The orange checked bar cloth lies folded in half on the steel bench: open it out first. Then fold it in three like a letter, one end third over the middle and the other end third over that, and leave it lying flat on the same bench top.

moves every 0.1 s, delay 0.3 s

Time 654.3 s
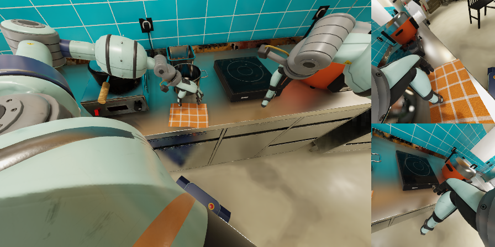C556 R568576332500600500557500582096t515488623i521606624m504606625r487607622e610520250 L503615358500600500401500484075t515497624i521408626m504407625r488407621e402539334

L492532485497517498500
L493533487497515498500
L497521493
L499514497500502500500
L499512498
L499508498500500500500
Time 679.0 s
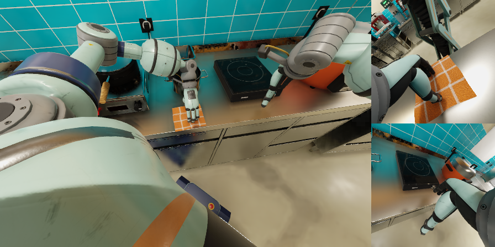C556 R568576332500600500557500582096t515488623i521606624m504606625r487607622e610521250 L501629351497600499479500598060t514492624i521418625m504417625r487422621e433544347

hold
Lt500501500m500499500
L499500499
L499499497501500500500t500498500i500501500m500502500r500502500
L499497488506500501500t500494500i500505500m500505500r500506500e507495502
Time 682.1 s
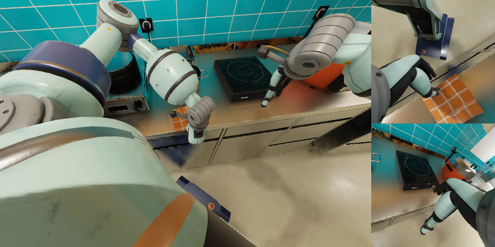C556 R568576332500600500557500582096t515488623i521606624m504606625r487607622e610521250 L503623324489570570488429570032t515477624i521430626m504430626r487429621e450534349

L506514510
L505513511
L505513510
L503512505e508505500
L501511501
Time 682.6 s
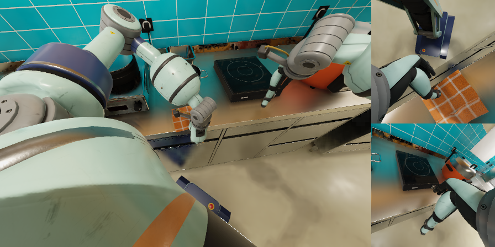C556 R568576332500600500557500582096t515488623i521606624m504606625r487607622e610521250 L506628328489570570488429570045t515483624i521423626m504423626r487422621e451537349

L499510500
L498509499
L499506499
hold
hold
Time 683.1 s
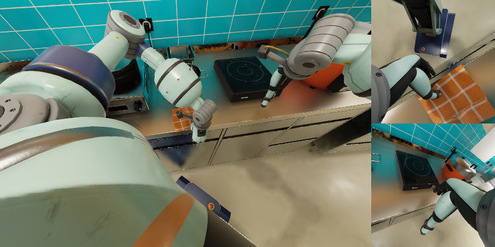C556 R568576332500600500557500582096t515488623i521606624m504606625r487607622e610521250 L507635332489570570488429570046t515483624i521423626m504423626r487422621e453540349

Lt500497500
Lt500496500
L498501499
L499502498t501495500
L499503495
L500502492t501494500
L500501490t501492500
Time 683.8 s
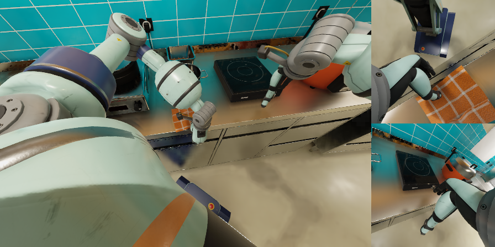C556 R568576332500600500557500582096t515488623i521606624m504606625r487607622e610521250 L507636332489570570488429569049t515486624i521423626m504423626r487422621e453541349

L500501490t501490500
L499501492
Lt501489499
L498498497t501488499
L499495498t501487499
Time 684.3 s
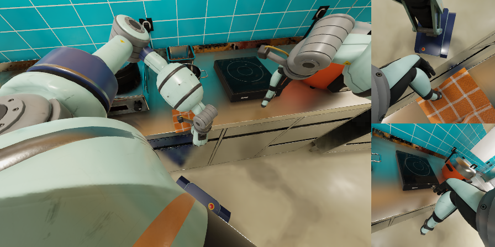C556 R568576332500600500557500582096t515488623i521606624m504606625r487607622e610521250 L508636329489570570488429569051t515488625i521423626m504423626r487422621e455542349

L499492498
L499492498t500492499
L499494498
Lt499504500
Lt499507501
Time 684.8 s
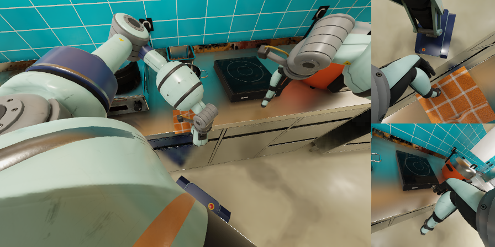C556 R568576332500600500557500582096t515488623i521606624m504606625r487607622e610521250 L508634328489570570488429569040t516477624i521423626m504423626r487422621e455541349

Lt500507501
L498499499t500499501i500502500m500502500r500502500
L495498499t500495500i500506500m500506500r500505500
L491497499500501500500
L489497499i500501500m500501500r500505500
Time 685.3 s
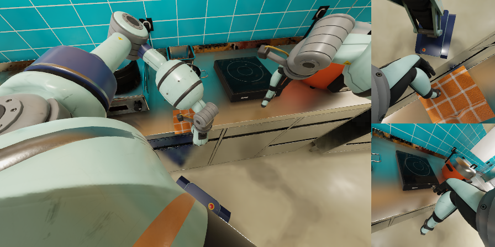C556 R568576332500600500557500582096t515488623i521606624m504606625r487607622e610521250 L508633328489571570488429570044t515482625i521423626m504423626r487422621e455540349

L489497500500501500500t500494499i500503499m500501499
L488496500500501500500t500499500i500502500m500502500r500501500
L489496499t500498500i500503500m500502500r500501500
L493498499t500502500i500501500m500502500
hold
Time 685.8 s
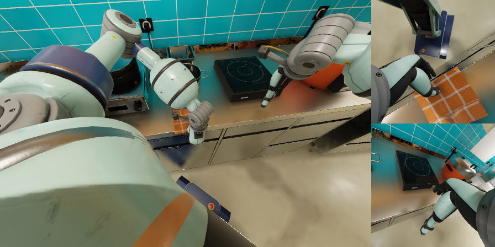C556 R568576332500600500557500582096t515488623i521606624m504606625r487607622e610521250 L504632328490571570489429570031t515474624i521429625m504428625r487429621e451539349

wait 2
Lt500499500i500501500m500502500r500501500
Lt500496500i500504500m500505500r500505500
hold
Lt500496500i500504500m500505500r500505500
Lt500496500i500504500m500505500r500505500
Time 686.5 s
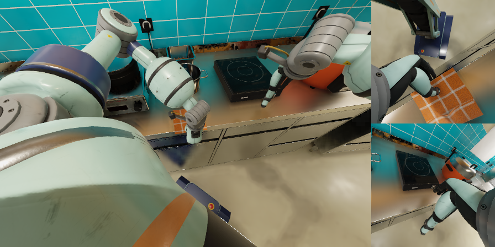C556 R568576332500600500557500582096t515488623i521606624m504606625r487607622e610521250 L502631328490571570489429570030t515476624i521431625m504431625r487430621e448539349

Lt500496500i500504500m500505500r500505500
Lt500496500i500504500m500505500r500505500
Lt500496500i500505500m500505500r500505500
Lt500496500i500505500m500505500r500505500
Lt500496500i500505500m500505500r500505500
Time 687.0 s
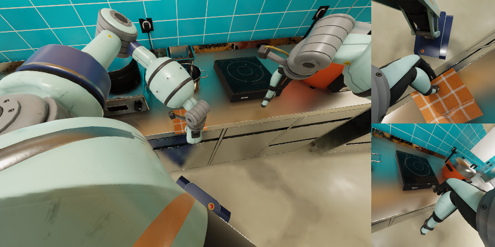C556 R568576332500600500557500582096t515488623i521606624m504606625r487607622e610521250 L502631328490571570489429570017t515469624i521437625m504439625r487438622e448539349

Lt500496500i500505500m500505500r500505500
Lt500496500i500505500m500505500r500505500
Lt500495500i500505500m500505500r500505500
Lt500494500i500506499m500505500r500505500
Lt500498499i500508498r500504500
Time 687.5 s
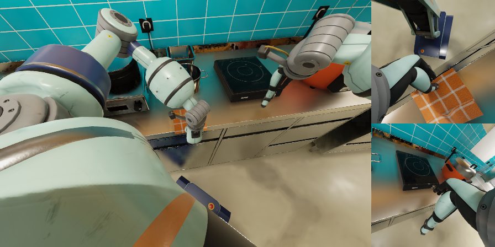C556 R568576332500600500557500582096t515488623i521606624m504606625r487607622e610521250 L502631328490571570489429570003t515464624i521445626m504447626r487446622e448539349

Lt500492498i499506498m500502499
Lt501487496i499508497m500504498
hold
L499499500
L498494503497500500500
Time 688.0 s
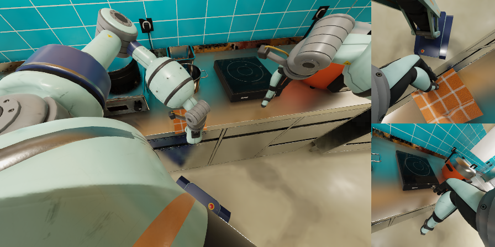C556 R568576332500600500557500582096t515488623i521606624m504606625r487607622e610521250 L502631328490571570489429570000t515464625i521448626m504451626r487453622e448539349

L498488506493500499500
L498484508492500499500t501489497
L497482508491500499500
L497482508488500498500e485487497
L497482509484500498500e480489497
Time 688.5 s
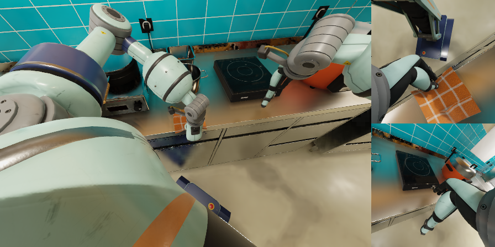C556 R568576332500600500557500582096t515488623i521606624m504606625r487607622e610521250 L501628330491575566489434574000t515462625i522448626m504450627r487453622e444536349

L498482510482500498500
L498482511482500497500
L497486512481500497500
L497489514481500497500
L497490515480500497500
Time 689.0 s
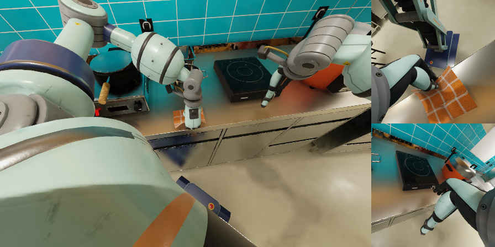C556 R568576332500600500557500582096t515488623i521606624m504606625r487607622e610521250 L501620334494589544488455589000t515462625i522448626m504450627r487453622e432531347

L497491515481500497500
L496495515483500497500
L496499515485500497500
L496502515486500498500
L497503514487500499500
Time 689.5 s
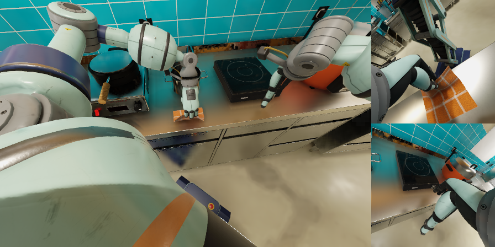C556 R568576332500600500557500582096t515488623i521606624m504606625r487607622e610521250 L500615341499599511486489598000t515462625i522448626m504450627r487453622e425534345

L497506513491500499500
L497509511495501499500
L497510510497500500500
L497510510498500500500
L498506506
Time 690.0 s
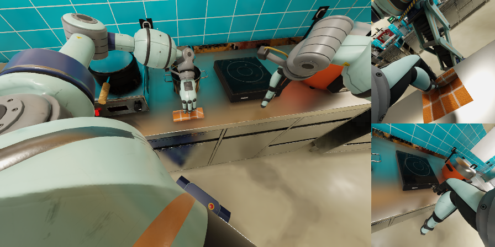C556 R568576332500600500557500582096t515488623i521606624m504606625r487607622e610521250 L499617348502599489486511598000t515462625i522448626m504450627r487453622e428539346

hold
hold
hold
hold
hold
